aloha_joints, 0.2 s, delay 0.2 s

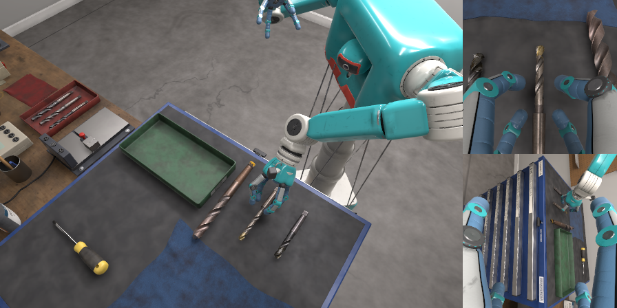R joints 49 32 -5 126 96 -88 63, 352 -78 212, 2 88 -47, 94 14 31, 126, tips 0 -73 123, 72 0 123, 0 72 123, -72 0 123. L joints -57 146 40 110 -116 60 72, 496 454 52, 50 50 -71, 85 -13 50, 45, tips 0 30 123, 29 0 123, 0 -29 123, -29 0 123. Torso joints 601. Camera 624 779 773, -8 -56 -82, -99 14 0
[-0.990, 2.550, 0.703, 1.923, -2.033, 1.040, 1.261, 0.36, 0.000, 0.030, 0.123, 0.029, 0.000, 0.123, 0.000, -0.029, 0.123, -0.029, 0.000, 0.123, 0.856, 0.556, -0.096, 2.193, 1.684, -1.528, 1.099, 1.00, 0.000, -0.073, 0.123, 0.072, 0.000, 0.123, 0.000, 0.072, 0.123, -0.072, 0.000, 0.123, 0.601]

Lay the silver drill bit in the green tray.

[-1.005, 2.541, 0.692, 1.952, -2.086, 1.025, 1.288, 0.36, 0.000, 0.029, 0.123, 0.029, 0.000, 0.123, 0.000, -0.029, 0.123, -0.029, 0.000, 0.123, 0.856, 0.556, -0.096, 2.192, 1.684, -1.528, 1.099, 1.00, 0.000, -0.073, 0.123, 0.072, 0.000, 0.123, 0.000, 0.072, 0.123, -0.072, 0.000, 0.123, 0.601]
